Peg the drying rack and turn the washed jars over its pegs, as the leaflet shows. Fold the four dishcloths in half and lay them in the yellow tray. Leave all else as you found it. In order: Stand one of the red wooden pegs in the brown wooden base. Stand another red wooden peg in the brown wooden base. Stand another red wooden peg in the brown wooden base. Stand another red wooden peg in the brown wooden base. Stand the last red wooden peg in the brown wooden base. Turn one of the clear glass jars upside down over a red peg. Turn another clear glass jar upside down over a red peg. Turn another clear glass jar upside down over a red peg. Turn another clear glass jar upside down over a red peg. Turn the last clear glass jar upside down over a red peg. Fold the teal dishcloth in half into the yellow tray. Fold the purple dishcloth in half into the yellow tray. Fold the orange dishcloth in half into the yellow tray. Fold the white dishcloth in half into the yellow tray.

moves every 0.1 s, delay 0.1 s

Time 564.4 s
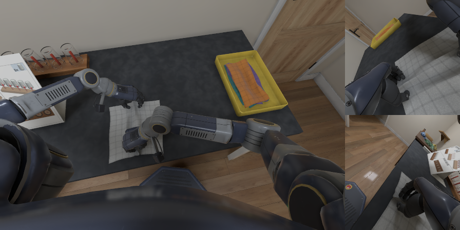C564 R463659288498600500402498480014t516534623i521563625m504564625r487559622l472561609e565613287 L453660338501600500402501478030t516472622i521428624m504424624r487425622l472423609e383581278 E506564

Lt500501501r500506500l501506500
Ri500501500 Lt499517503i500492501m500496501r500495500l501495500
Li500490501m500495501
Lt499513501i500489501m500494501
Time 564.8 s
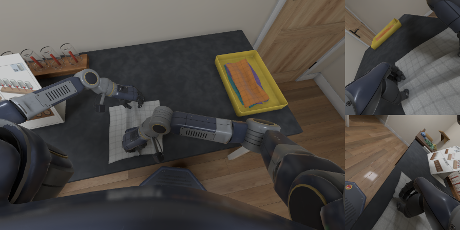C564 R462659288498600500402498480014t516534623i521563625m504564625r487559622l472561609e565613287 L453660338501600501402501478032t516474623i521428625m504426625r487426622l473424610e383582278 E506564

Lt499511501i500491500
Lt500510501
R501500499500500500500 L501500499t500510501i500494500m500497501
Lt500510501i500501500
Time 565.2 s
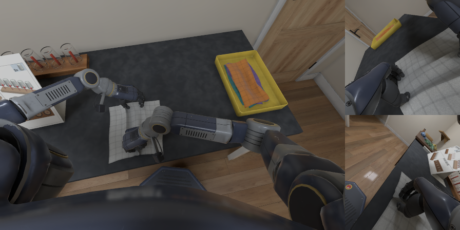C564 R462659288498600500402498480014t516534623i521563625m504564625r487559622l472561609e565613287 L453660338501600501402501478044t515480624i521419625m504422625r487422622l473420609e383582278 E506564

Lt500508500i500504500
L499500499i500505500
hold
Lt500502500
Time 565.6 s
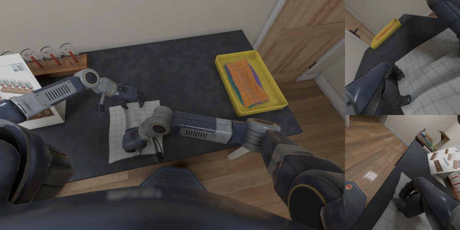C564 R462659288498600500402498480015t515533623i521563625m504564625r487559622l472561609e565613287 L453659338501600500402501478051t515488624i521422625m504421626r487422622l473420609e383581278 E506564

Lt500501500m500500501
Lt500499500
L500502499500500500500m500501500
L500503499t500498500m500502500
L500503499t500493500i500503500m500503500r500505500l500505500
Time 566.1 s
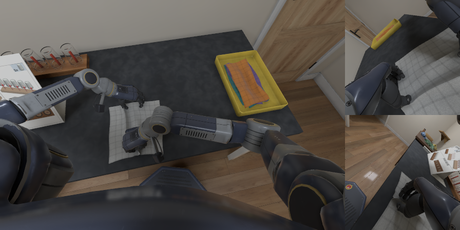C564 R462659288498600500402498480016t515533623i521563625m504564625r487559622l472561609e565613287 L453659338501600501402501478050t515487624i521423625m504421626r487422622l473420609e383582278 E506564

Lt501485498i500507499m500505499
Lt501478496i500510498m500507498r500505500l500504500
Lt501479496i500509498m500509498r500503500l500503500
Lt501488498i500506499m500509499r500504500l500504500
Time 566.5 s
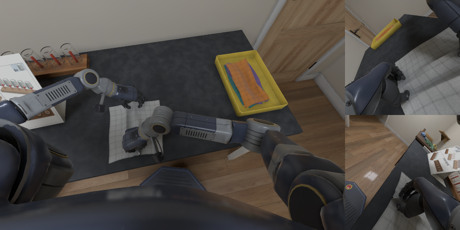C564 R462659288498600500402498480016t515533623i521563625m504564625r487559622l472561609e565613287 L453660338501600501402502478029t516471622i521431624m504423624r487428622l473425609e383582278 E506564

L499502499t499513503i500493502m500502501r500496500l500497500
Lt499514503i500493502m500502501r500497500l500497500
Lm500502501
Lt500505502i500499501r500502499l500502500
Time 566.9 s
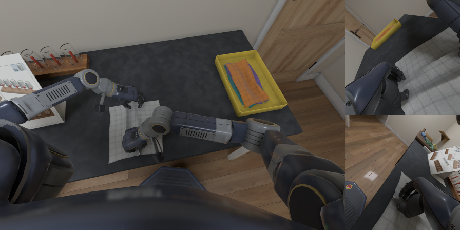C564 R462659288498600500402498480016t515533623i521564625m504564625r487559622l472561609e565613287 L453660338502600501402502478032t515474623i521429625m504425625r487426622l473424610e383582278 E506564

Lt500499500i500501500m500501500r500505499l500505500
Lt501491498i500505499m500502499r500505500
Lt501484496i500509498m500505499r500504500l500504500
Lt501484496i500509498m500506499
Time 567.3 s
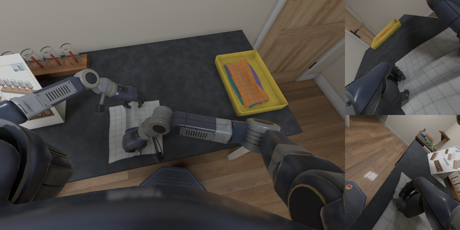C564 R462659288498600500402498480016t515533623i521564625m504564625r487559622l472561609e565613287 L453660338502600501402502478028t516471623i521430625m504425625r487431622l473429610e383582278 E506564

Lt501489497i500509498
Li500505499m500507499r500502500l500502500
Lt500500501i500501500m500506500r500503500l500503500
Lt499505502i500498501m500505500
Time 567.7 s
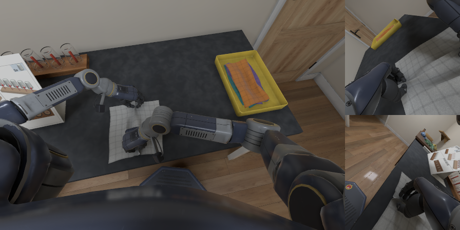C564 R462659288498600500402498480016t515533623i521564625m504564625r487559622l472561609e565613287 L453660338502600501402502478009t517457619i521440623m504427624r487433621l472431610e383582278 E506564

Lt499507503r500502500l500502500
Lt499507502i500497501r500502500l500502500
Lt500506502
Lt500505501i500498501m500503500
